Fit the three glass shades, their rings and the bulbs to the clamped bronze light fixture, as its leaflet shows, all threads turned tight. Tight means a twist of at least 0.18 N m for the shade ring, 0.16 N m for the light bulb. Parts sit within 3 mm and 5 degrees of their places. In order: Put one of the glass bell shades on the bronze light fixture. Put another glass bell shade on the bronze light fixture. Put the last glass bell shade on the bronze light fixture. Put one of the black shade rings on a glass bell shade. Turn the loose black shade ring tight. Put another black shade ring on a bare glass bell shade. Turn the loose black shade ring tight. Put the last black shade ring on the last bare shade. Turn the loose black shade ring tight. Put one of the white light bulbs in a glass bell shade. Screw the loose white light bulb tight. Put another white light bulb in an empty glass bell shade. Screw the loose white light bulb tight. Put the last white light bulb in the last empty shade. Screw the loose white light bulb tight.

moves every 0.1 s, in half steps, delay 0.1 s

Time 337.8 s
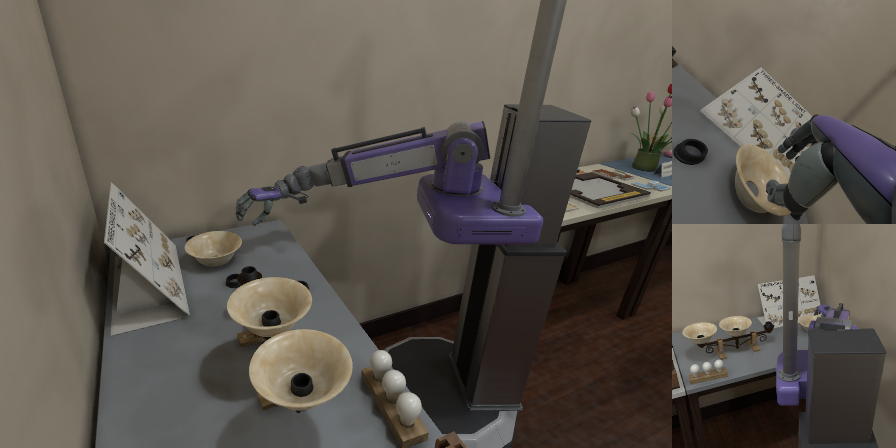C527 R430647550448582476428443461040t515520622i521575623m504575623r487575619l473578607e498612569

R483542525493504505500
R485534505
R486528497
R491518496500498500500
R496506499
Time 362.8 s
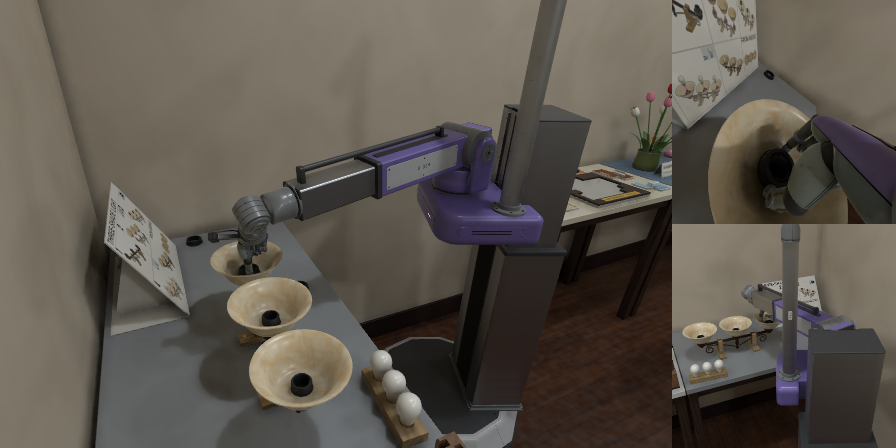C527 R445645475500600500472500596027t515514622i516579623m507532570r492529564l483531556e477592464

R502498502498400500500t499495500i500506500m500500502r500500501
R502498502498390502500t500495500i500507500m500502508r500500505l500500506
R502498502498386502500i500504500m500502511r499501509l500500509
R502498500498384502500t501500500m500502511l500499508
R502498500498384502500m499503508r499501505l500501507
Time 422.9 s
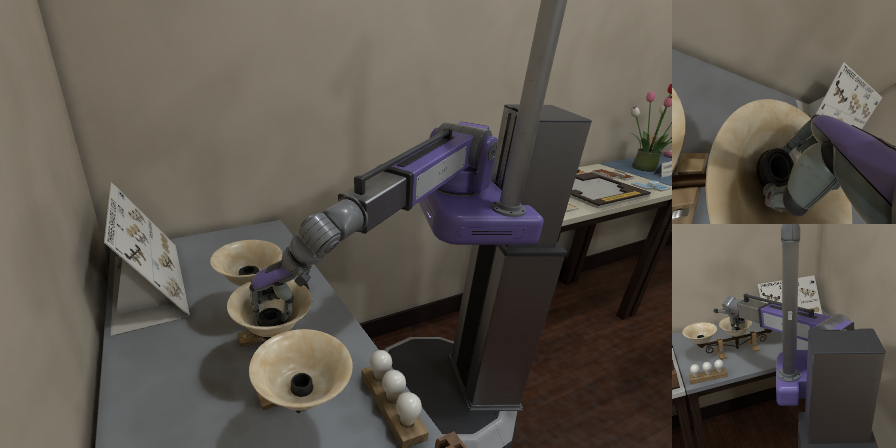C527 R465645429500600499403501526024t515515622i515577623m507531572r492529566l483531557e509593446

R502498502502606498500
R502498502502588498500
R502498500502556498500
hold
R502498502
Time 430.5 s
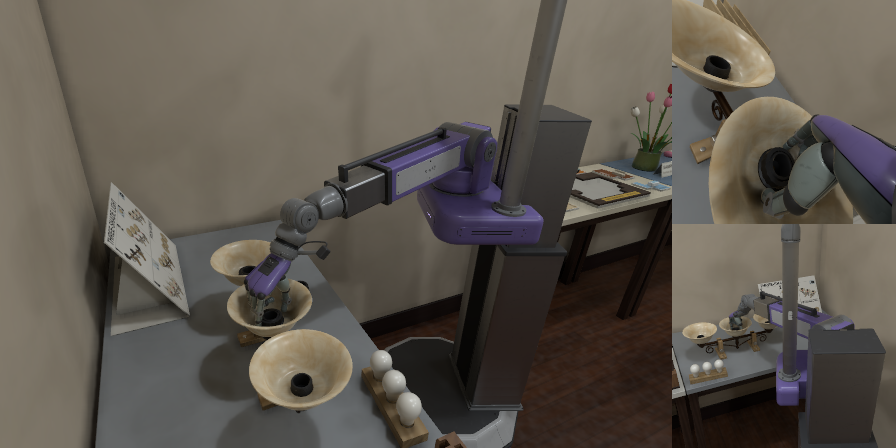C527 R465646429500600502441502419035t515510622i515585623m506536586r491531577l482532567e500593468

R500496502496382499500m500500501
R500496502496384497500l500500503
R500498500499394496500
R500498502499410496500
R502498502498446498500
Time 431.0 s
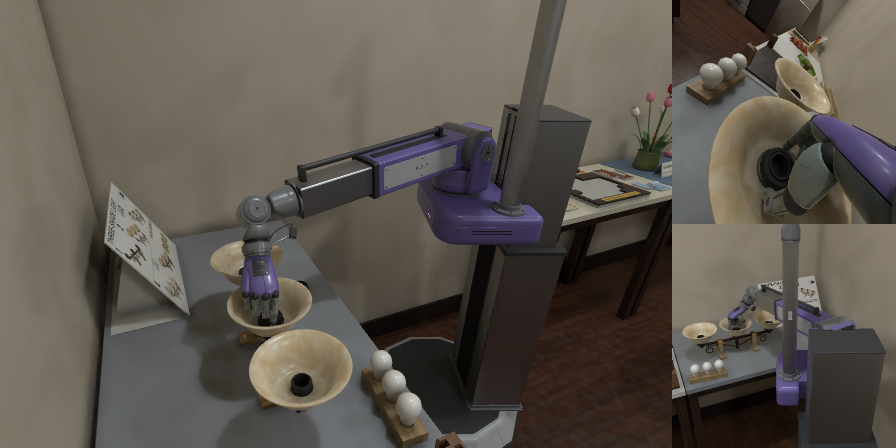C527 R465646429499600501532501405035t515510622i515585623m506536587r491532578l482532570e476593469

R502496502498476498500
hold
hold
hold
R502498502500502500500t500503500i499493500
R502498502500504500500t500506500i499492500
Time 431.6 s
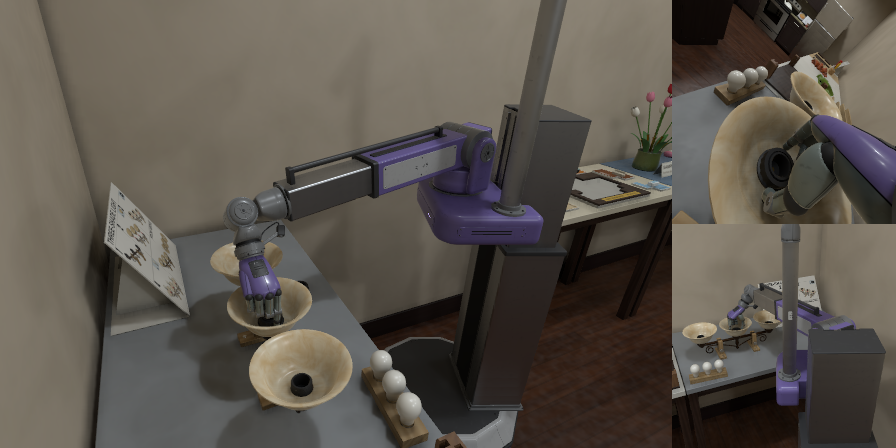C527 R465646429500600500548500412035t515510622i515585623m506536587r491532578l482532570e470593465

R502498502500506500500t500510500i500493500
R502498502500508500500t500507500i500498500
R502498502500516500500t501502499i501493500m500500499r500499499l501500500
R502498502500528500500t501508498i501485499m500498496r500499496l501500497
R500498500500554500500t502515497i502478498l501499496
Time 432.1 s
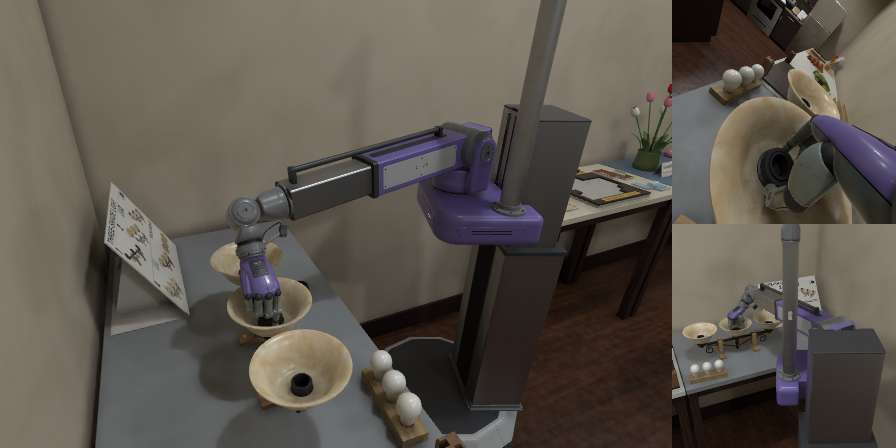C527 R465646429500600500542500409028t514515622i515580623m506536587r491532578l482532570e471593466

R500498502500578500500i502480498m500498496r500499496l501499496
R501498504500598502500t502518496i502479497m500498496r500499496l501499496
R501500504500610502500t501518496m501498496r500499496l501500496
R501500504500616502500m501499496r500499496l501500496
R502498502500616502500t501517497m500499496r500499496l501500496
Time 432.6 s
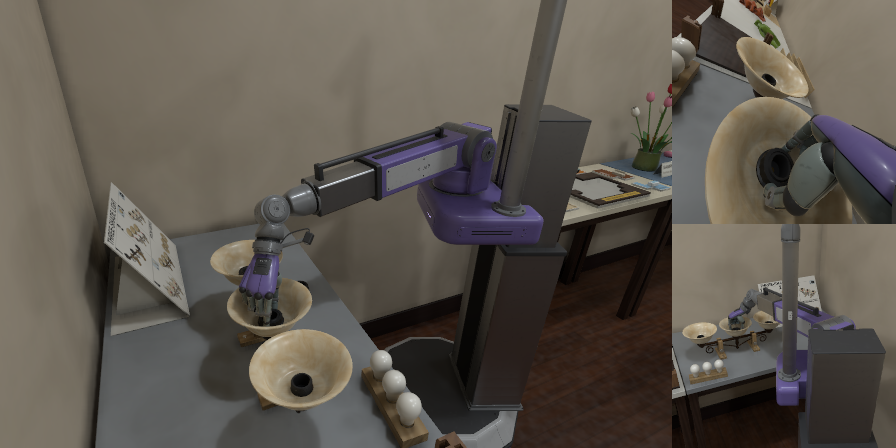C527 R465646429501600500475501403025t516516622i515578623m506533580r492530573l483531564e489593471

R502498502502614502500m500499496r500499496l501500496
R502498502502616502500m500499496r500499496
R502498502502614502500m500499496r500499496l500500497
R502498502502614502500m500500497r500500496
R502498502502616502500
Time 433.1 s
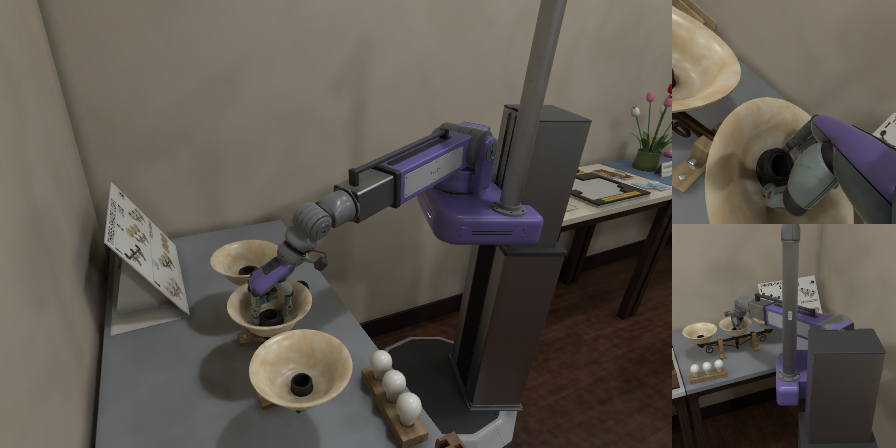C527 R465646429501600500405501468024t515515622i515578623m507531574r492528568l484531558e507593460

R502498502502618502500m500501498r500500497
R502498502502616500500
R502498502502614498500
R500498500502604498500m500500498r500501498
R500498500504588499500
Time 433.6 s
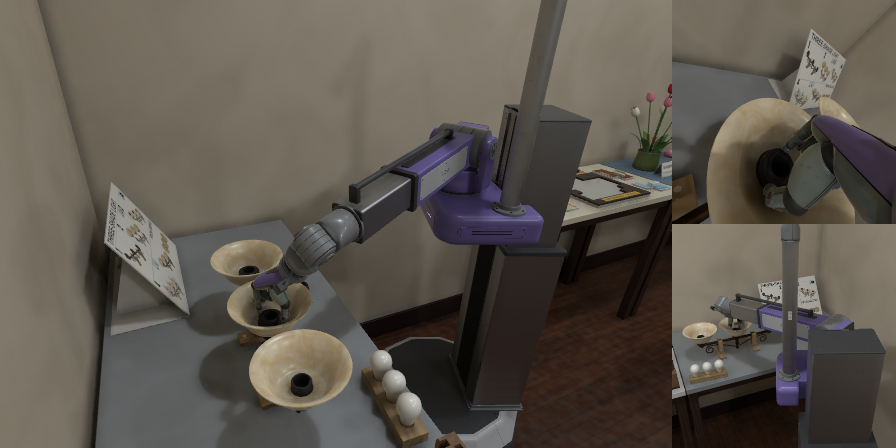C527 R465646430500600499422501562025t515515622i515577623m507532571r492528565l483531556e505593436

R502498500502556498500
R502498502502524500500
hold
R500498500
Rt503519496
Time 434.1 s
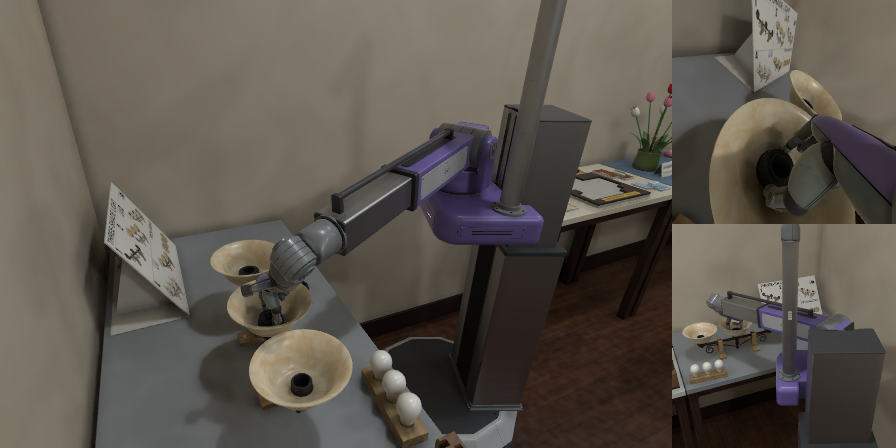C527 R465646430499600500454500589025t515515622i515577623m507532570r492529564l483531556e498594427

hold
Rt502514498i501485499
R500498502500498500500t501505500i501495500r500500499
R500498502500494500500t500499500i501500500r500499500
R500498502500486500500i501500500r499500500
R502498500500474500500t500499500i500501500r500501500
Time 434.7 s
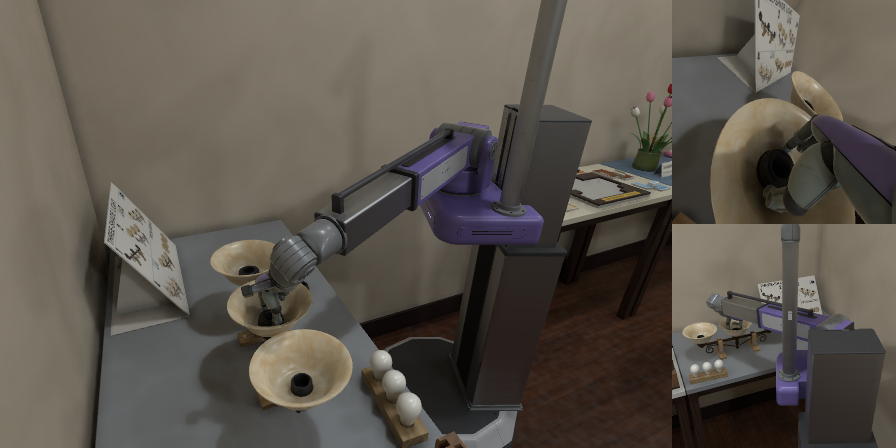C527 R465646429500600500451500587027t515513622i515578623m507532570r492529565l483531556e498594427

R502498502500446500500r500501500
R502498502500420500500t500497500i500503500
R502498502500400500500t500496500i500506500m500501505r500500503l500500503
R502498502498390500500m500501510l500500505
R502498502498384500500t500499500m499503513r500499506l499501510
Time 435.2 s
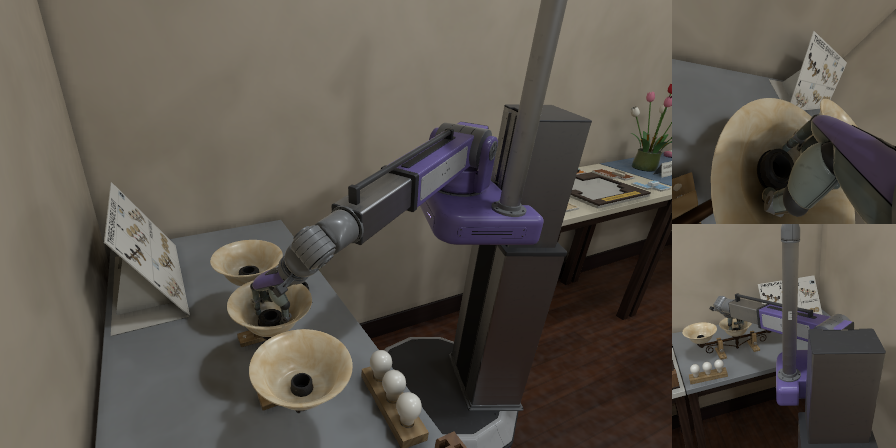C527 R465646429501600501410500544033t515510622i515583623m507532572r492529567l483531558e506593437

R503498505498384502500m499503510r499500506l500500506
R504498503498382502500m500503507r499500505l500500503
R502498502496382501500m500501503r499501503l500500505
R500498502496384499500m500501503r500501503
R497496504496386499500
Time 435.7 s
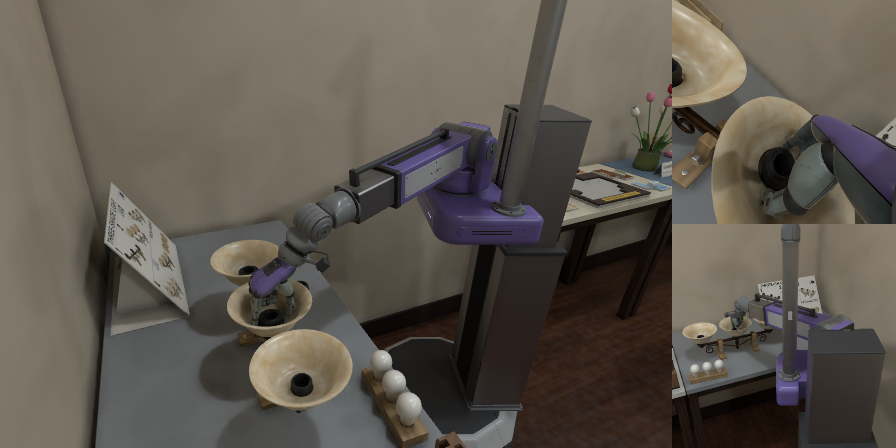C527 R466647429501600501415501447036t515510622i515585623m506536585r491529575l482531566e507593461

R499496504496386499500r500501502l500501502
R500496502496384499500l500501502
R500496502496382499500r500501501
R500496502498386498500l500501502
R500498502498394498500
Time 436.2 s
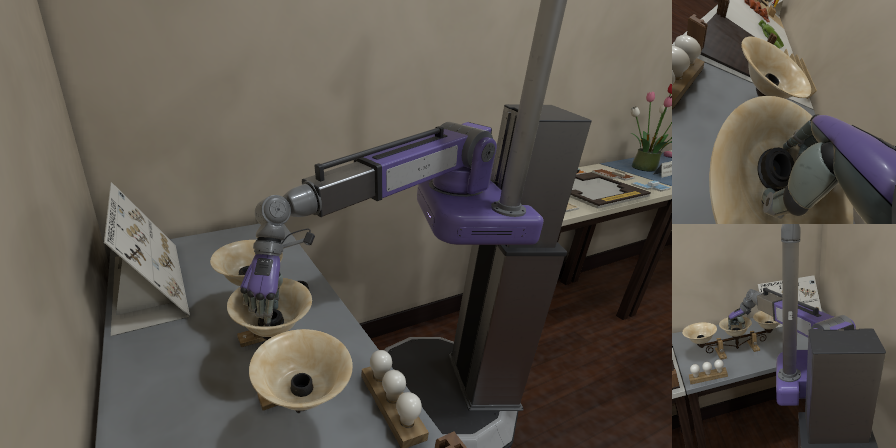C527 R465646429499600501498501400036t515510622i515585623m506536587r492531578l482532570e486593471

R500498502498410498500
R502498502499444496500
R502496502
R502496502500496498500
hold
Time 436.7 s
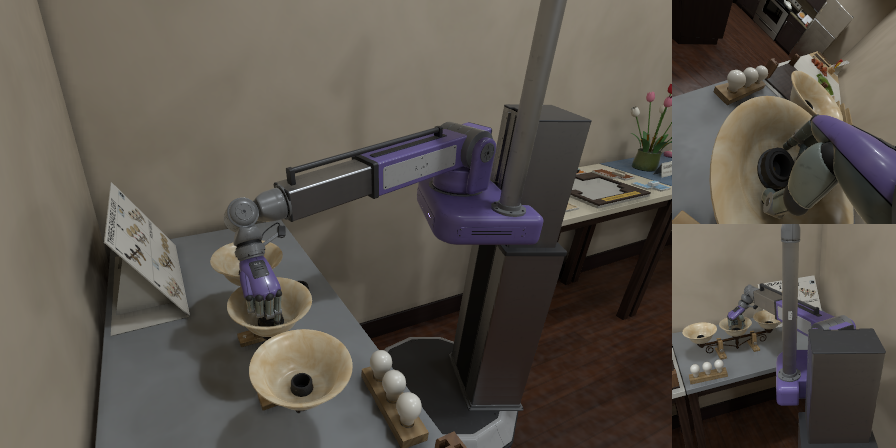C527 R465646429500600500548500412036t515510622i515585623m506536587r492531578l482532571e470594466

hold
R502498502500502500500t500503500i499496500
R502498502500504500500t500506500i499493500
R502498502500506500500t500509500i500490500
R502498502500508500500t500509500i500495500
R502498502500514500500t500502500i500498500
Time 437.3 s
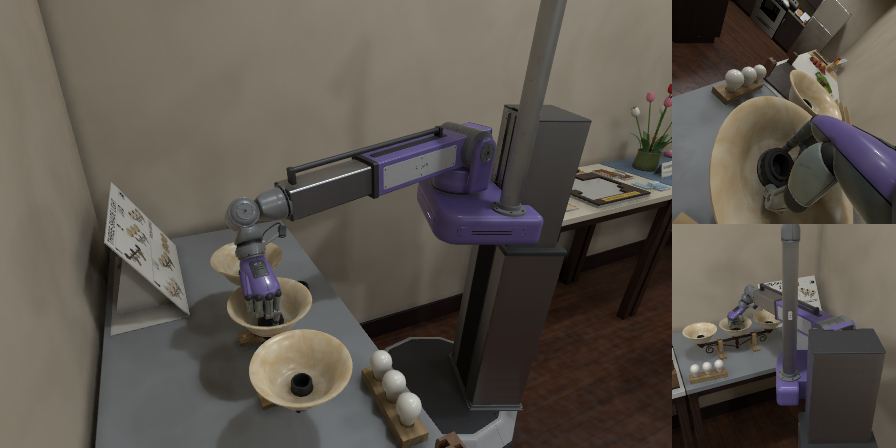C527 R465646429500600500545500411028t515515622i515580623m506536587r492531578l482532571e471594466

R502498502500524500500t501502499i501492500m500500499r500500498l501500499
R502498502500540500500t502508498i501484499m500498496r500499496l501499497
R502498502500552500500t502515497i502479498l502499496
R502498502500558500500m500498496r500499496l502499496
R502498502498558502500t502517497i502478497m500498496r500499496l502500496
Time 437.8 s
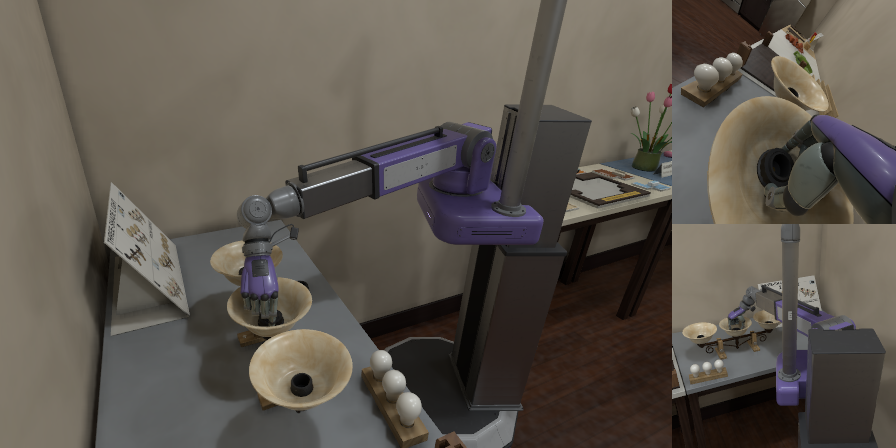C527 R465646429501600501516500401026t515515622i515578623m506535583r492530575l483531567e477593469

R502498502500556502500m500498496r500499496l501499496
R501498504500558502500m500499496r500499496l501499496
R499498504500558500500m500499496r500499496l501499496
R499498504500558502500t504517496i501479497m501499496r500499496
R499498504500556502500t506517497m501499496r500499496l501500498
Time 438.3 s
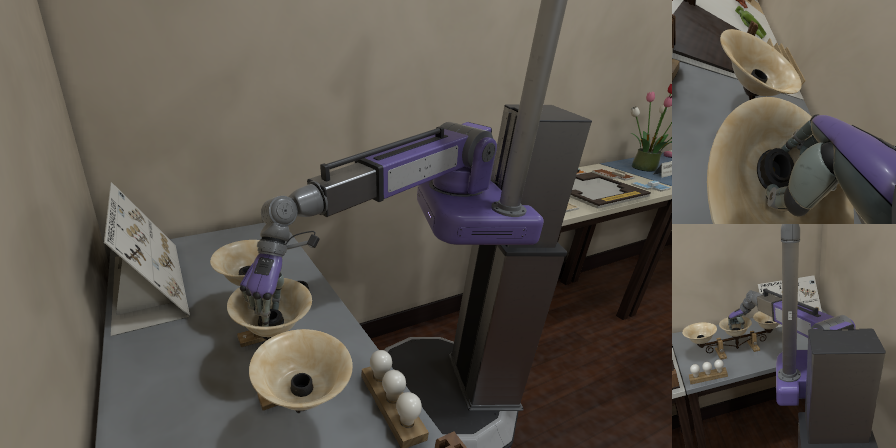C527 R465646429501600500468500405025t511516622i516578623m506532577r492529570l484530561e490593471

R502498502500554502500m500499496r500499496l500501498
R504498501500542500500t509517497m500500496r500500496
R504498501500530500500
R501498504500524500500t510517497m500501498r500500497l500501499
R501498504502522502500
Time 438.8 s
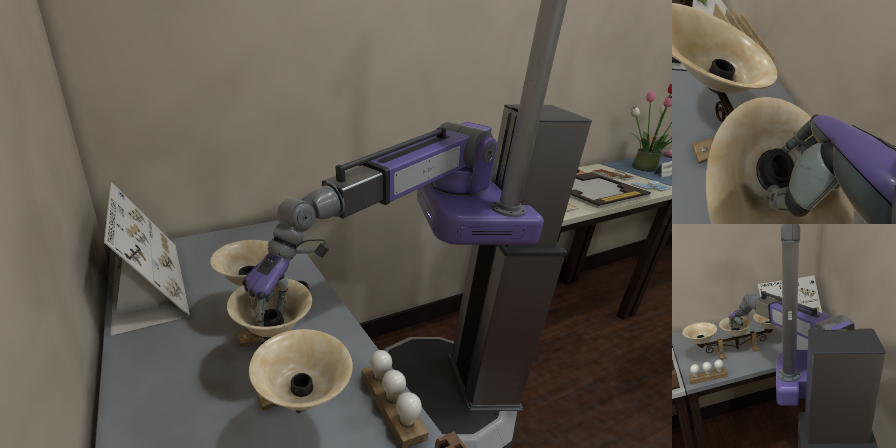C527 R465646429500600500437500422023t510516622i516577623m507532572r492528566l483531558e499593469

R501498504502520502500t511517496m500501498r500500497
R502498502500496500500
hold
Rt512517497i500480497
hold
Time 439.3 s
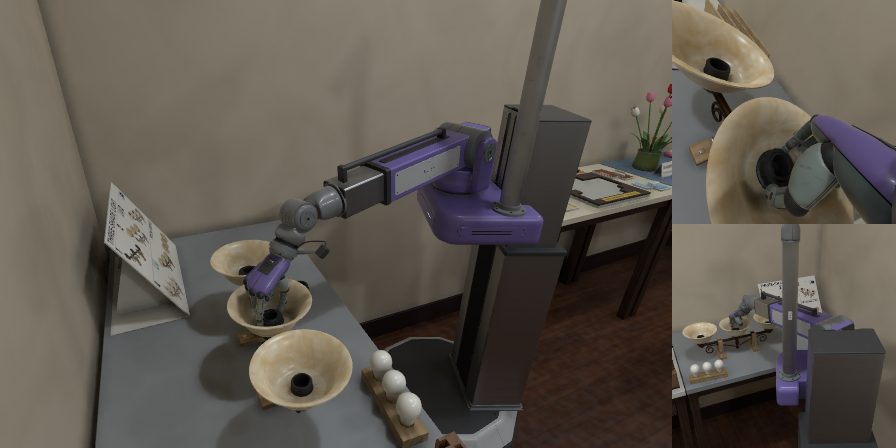C527 R465646429500600500435500424024t513516622i516577623m507533570r492528564l483531556e500593469

hold
R502496502t507512498i500486499
Rt502504500i500496500r500500499
R502494502t500499500i500501500r500500501
Rr499500500
Rt500499500r500500499
Ri500501500r500500499
Rt500496500i500503500
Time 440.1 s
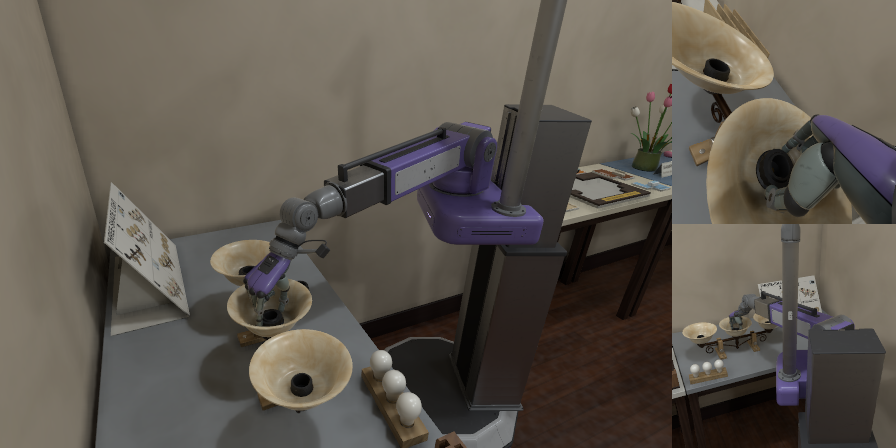C527 R465646429500600500434500425027t513514622i515579623m507533570r492528564l483531557e500593469

Rt501494500i500508500m500501506r500500503l500500502
Rm500502509r499501506l500500508
R500498502t502498500i500504500l500500510
R500486502t501499500i500501500m499502508r499502509l500500505
R499464504498500500500t501496500i500504499m499502507l500500505
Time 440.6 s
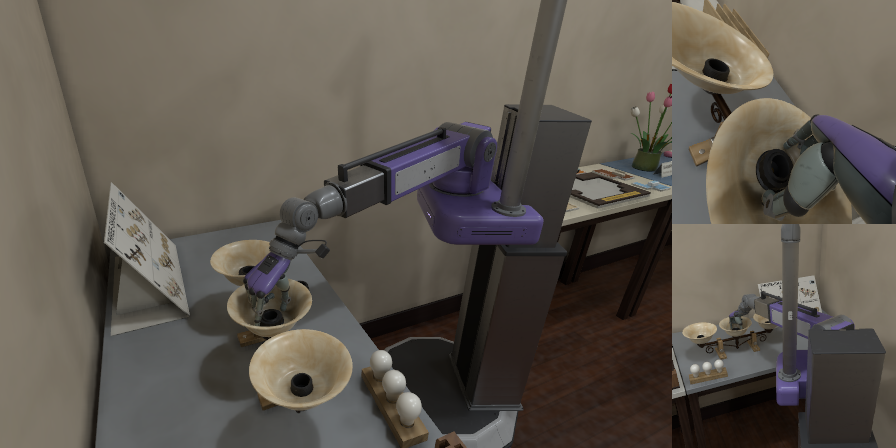C527 R465646429500600500434500425037t514508622i515587623m507535578r492529571l482531564e500593468

R500438510495498503500m499501506r500502504l500500504
R496416520492494509500m500501503r500501503l500502506
R493406537491486515500m500500502l500502504
R487406556488478518500m500500502l500501502
R482416572487472522500l500500501
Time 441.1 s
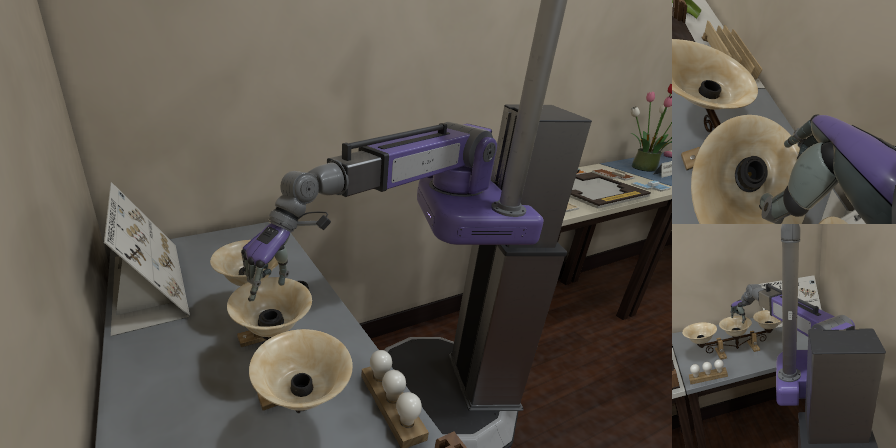C527 R464628434494600495439492421044t515504622i515591622m506536585r492531578l482532570e501581474

R480428582489468524500l500500501
R478442587493466525500
R477452593497468526500
R476462599501468527500
R477470604503470527500
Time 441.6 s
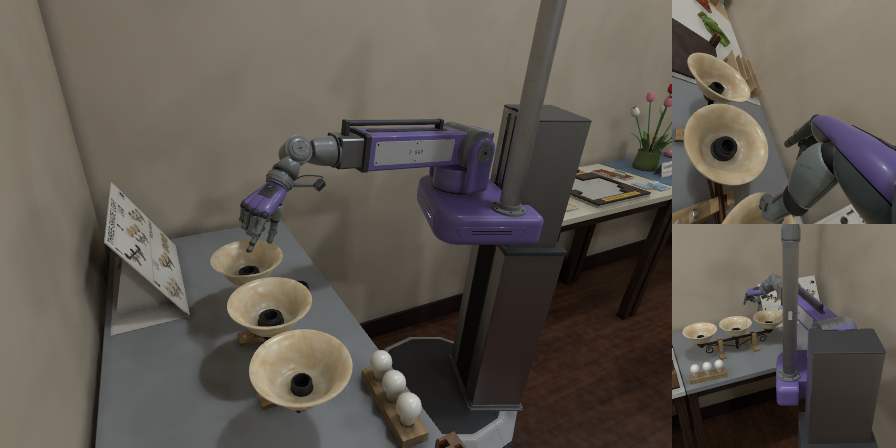C527 R458612454476596484466476409044t515504622i515591622m506536587r492531578l482532570e499572497

R476478609505472525500
R477488616508476520500
R478498620511484515500
R482510621513490509500
R489524618512496502500
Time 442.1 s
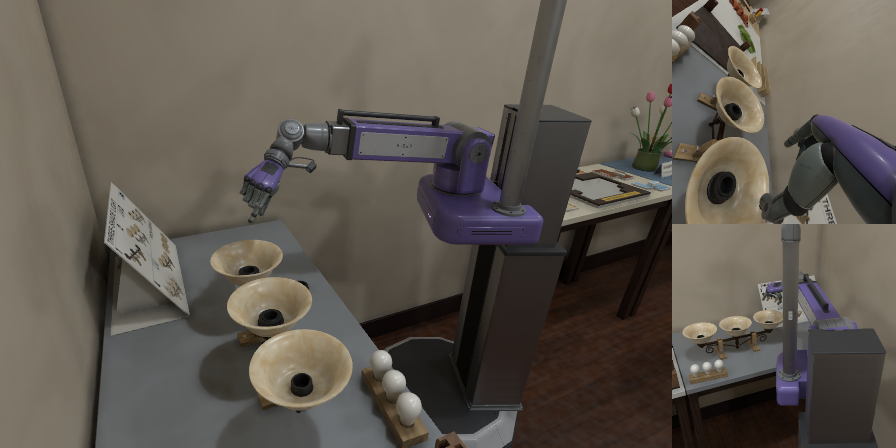C527 R452608482462591483490478403044t515504622i515591622m506536587r492531578l482532570e495570521

R494540613508502500500
R503558605507508495500
R512574592507514487500
R524588572508514479500
R534598552507514475500
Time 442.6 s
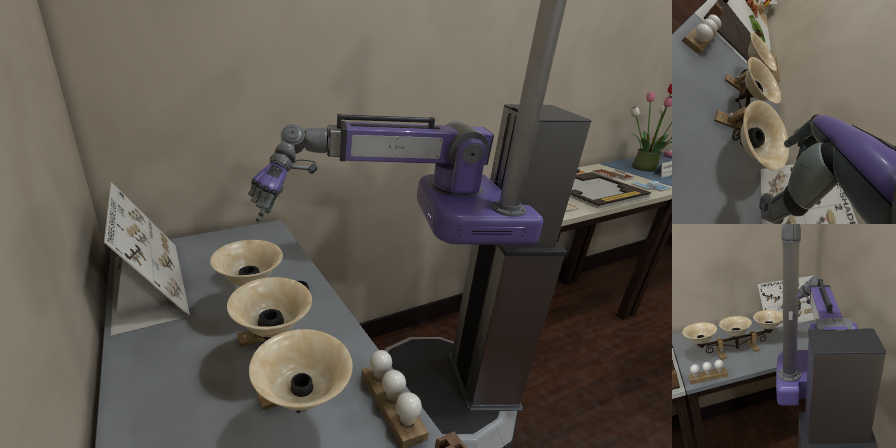C527 R452622507465593490485484402044t515504622i515591622m506536587r492531578l482532570e495577540

R544602527505512475500
R548604506506510473500
R551602488506504473500
R554598476507498475500
R556596464507494477500
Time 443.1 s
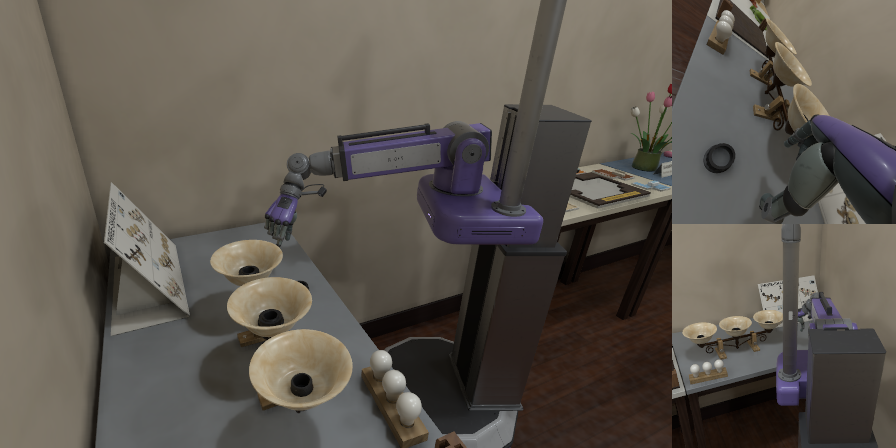C527 R464648511487599496475493403044t515504622i515591622m506536587r492531578l482532570e499594542

R558592456506490479500
R547574460505490483500
R530546473
R512522490
R504516499
